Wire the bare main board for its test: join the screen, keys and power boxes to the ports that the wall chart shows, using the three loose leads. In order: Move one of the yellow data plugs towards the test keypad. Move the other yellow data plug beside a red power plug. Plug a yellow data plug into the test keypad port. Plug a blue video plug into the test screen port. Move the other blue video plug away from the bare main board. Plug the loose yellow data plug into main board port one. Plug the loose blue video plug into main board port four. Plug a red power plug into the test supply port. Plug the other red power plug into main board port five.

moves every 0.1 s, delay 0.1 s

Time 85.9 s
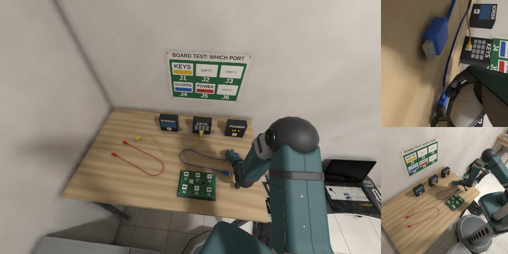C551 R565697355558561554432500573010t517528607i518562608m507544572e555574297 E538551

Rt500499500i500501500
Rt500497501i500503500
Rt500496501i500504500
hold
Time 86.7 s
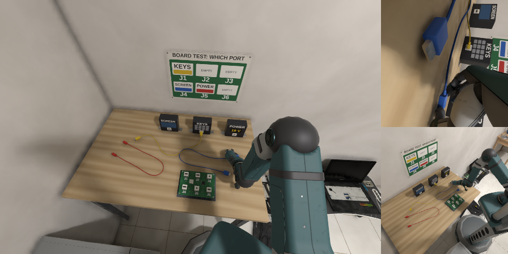C551 R565697355558561554432500573016t517524607i518566608m507544572e555574297 E538551

R498499499t500505500i500495500m500500503
R499499499i500495500
Ri500495500
Rt500501499i500498498
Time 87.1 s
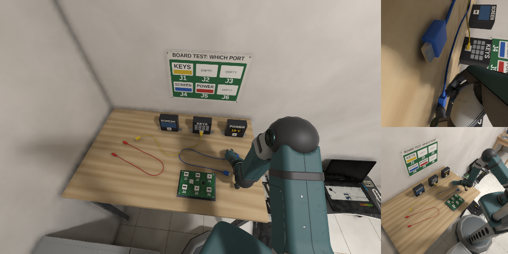C551 R564697355558562554432500573012t517527607i518563608m507543574e555573297 E538551

Rt500505497i501495496m500500497
Rt501510495i502491494
Rt501511495i502490495m500500497
R500501500t501512495i502489496m500500497
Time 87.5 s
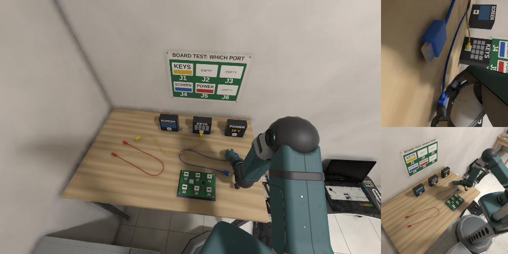C551 R564697355558561554432500573009t517529606i518561606m507544572e555573297 E538551

R500502500i502488496m500500497
Rm500500497
Rm500500497
R500502500
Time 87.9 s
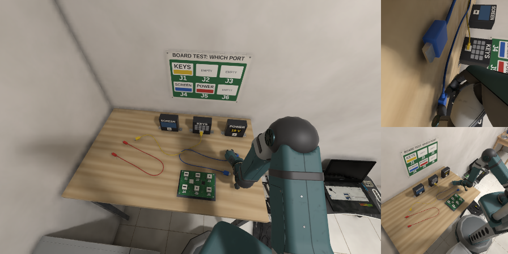C551 R565697355558561554432500573008t517530607i518562607m507544569e555574297 E538551

Rt502512494i502488494m500500497
R499501500
R498491501500499500500m500500497
R494480503
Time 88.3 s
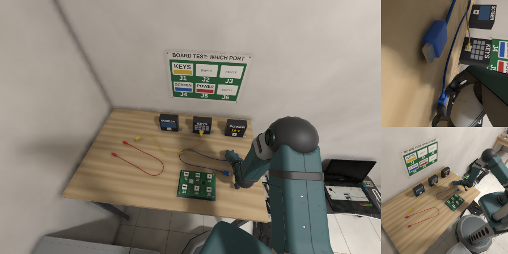C551 R564697355558561554432500573008t517530607i518562608m507544565e555574297 E538551

R479473508500495500500
R463471513500492500500m500501499
R454477518500490499500
R450485522500489499500
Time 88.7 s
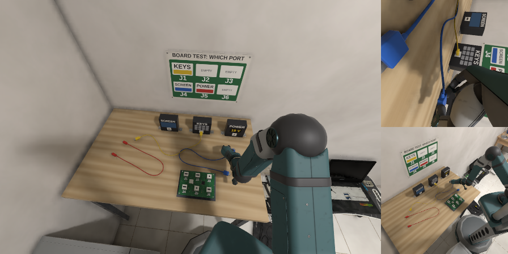C551 R556686359554561558427500568008t517530607i519561608m507544563e550565291 E538551

R448492525500489500500
R447496525500490500500
R446499523501490500500
R445500521501490500500
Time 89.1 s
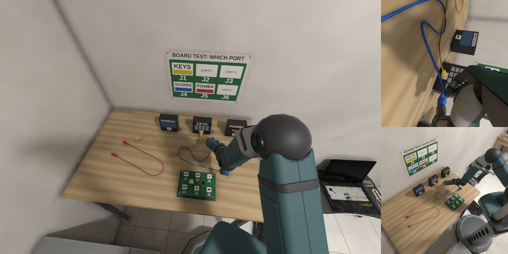C551 R537682368546561565418501558008t517530607i519561608m507545563e541564290 E538551

R443499519500490500500
R442499516500490500500
R442500513501491500500
R442500512501491500500
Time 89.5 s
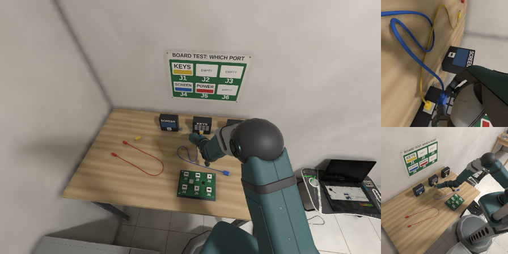C551 R511682378536560571410502544008t517530607i519561608m507545563e531569291 E538551

R441501510500491500500
R441501509500491500500
R442503510501492500500
R444505511501492500500
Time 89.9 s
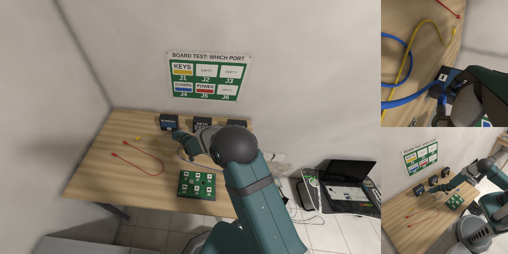C551 R486682384527560576405502532008t517530607i519561608m507545563e521575291 E538551

R453506510501494500500
R465505507500496500500
R481503503t502512492i502488495
R493501500
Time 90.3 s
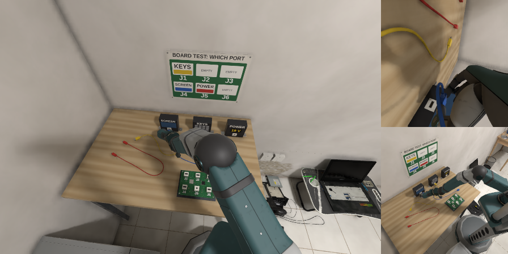C551 R467685389520559578403502523008t517530607i519561608m507545563e513584292 E538551

hold
R499500499501500500500
hold
R500500499500500500500
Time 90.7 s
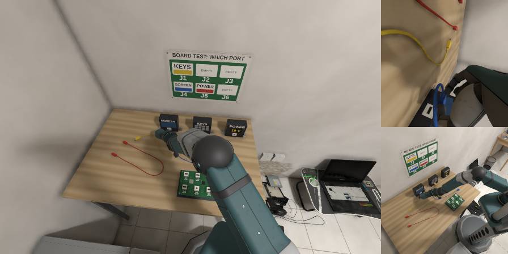C551 R465685389519559579403502522008t518530607i520562608m507545563e512585293 E538551

hold
hold
hold
R501504501500501501500
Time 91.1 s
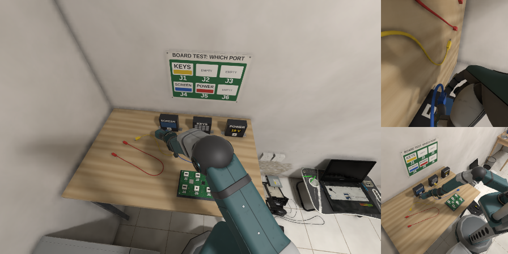C551 R465685389519559579403502522008t518531607i520562608m507545563e512585292 E538551

R502510503501501502500
R502514505501502503500
R502515506501502503500
R502511508501502502500
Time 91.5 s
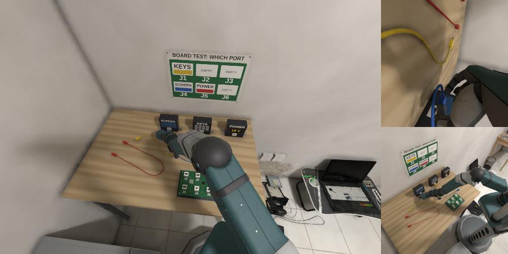C551 R465688390519559579403500524008t518531607i520562608m507545563e512588294 E538551

R502506509
R501501506
R501500502
hold
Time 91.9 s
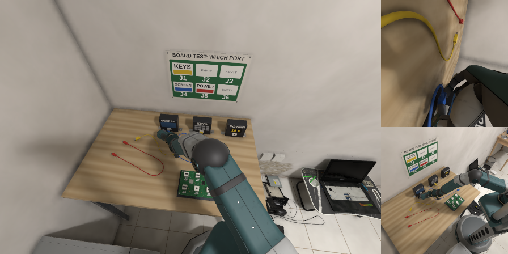C551 R466692393519559579403497526008t518531607i520562608m507545563e512592296 E538551

hold
hold
R500499501
R500499503500501501500
R501500504
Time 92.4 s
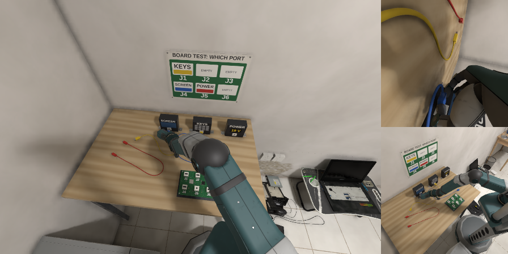C551 R466692394519558579403497526008t518531607i520562608m507545563e512593296 E538551

R501500504
R500500504
R500500503
R500500503
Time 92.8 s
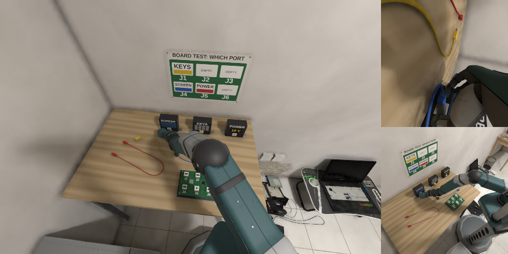C551 R466692396520559579404497527008t518531607i520562608m507545563e512594296 E538551

R499500503
hold
R499500503
hold
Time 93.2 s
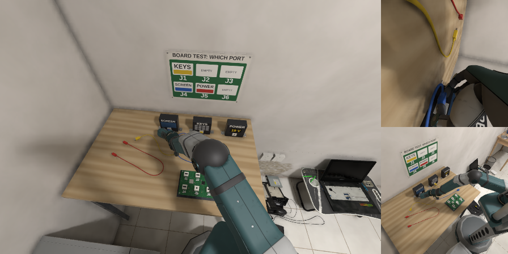C551 R466692396520559579404497527008t519531606i520562608m507545563e512594297 E538551

R500501503
R500501504500500500500
R500500505
R500500505
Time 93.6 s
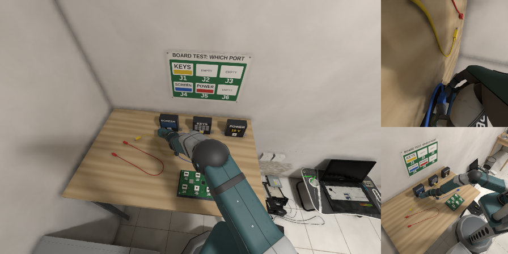C551 R466692397520559578404497527008t519531606i520562608m507545563e513594297 E538551

R500501500
R500501500
hold
hold
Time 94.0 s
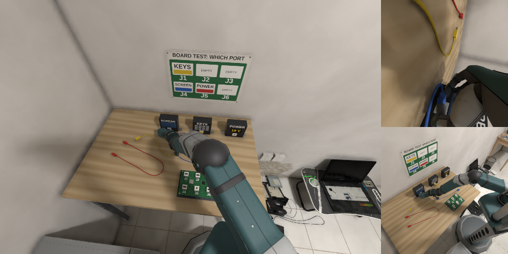C551 R466692397520559579404497527008t519531606i520562608m507545563e513594297 E538551

hold
hold
R500500496
R500500492
R499500493
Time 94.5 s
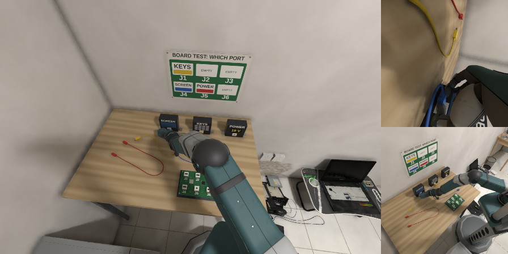C551 R466692395520559579404497527008t518531606i520562608m507545563e513594296 E538551

hold
hold
hold
R501500499500500500500
R502500500501499498500t502511494
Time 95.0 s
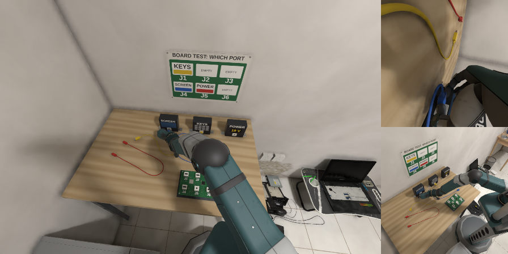C551 R466692394519559579404497526008t518531606i520562608m507545563e512593296 E538551

R502500502501498496500
R502500504501499497500
R501499504
R500499504
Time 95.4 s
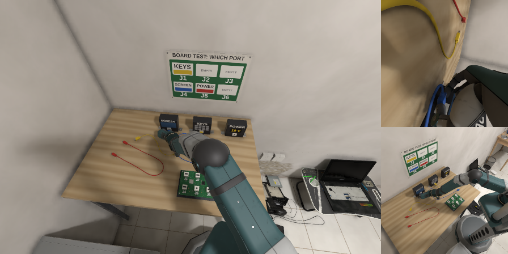C551 R466692395520557579403500525008t519531607i520562608m507545563e512593296 E538551

hold
R500500503
R499500503
R499500504
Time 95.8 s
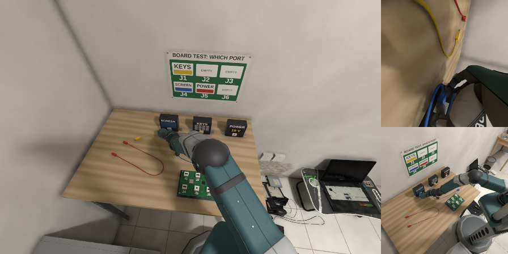C551 R467692396521557580403500525008t519531607i520562608m507545563e513594297 E538551

hold
R500500501
R499500501
hold
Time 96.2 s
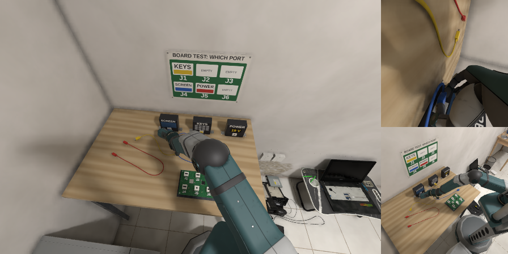C551 R467691396521557580403500525008t520531606i520562608m507545563e513594297 E538551

hold
hold
hold
R499500498
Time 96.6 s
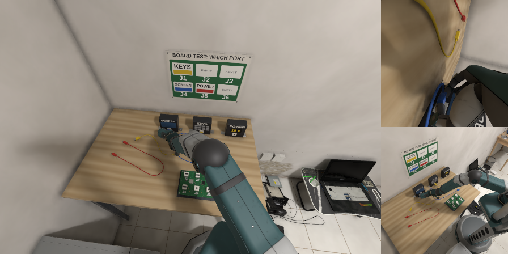C551 R466691396520557580403500525008t520530606i520562608m507545563e513594297 E538551

R498500495
R498500495
R499499497500500500500
hold
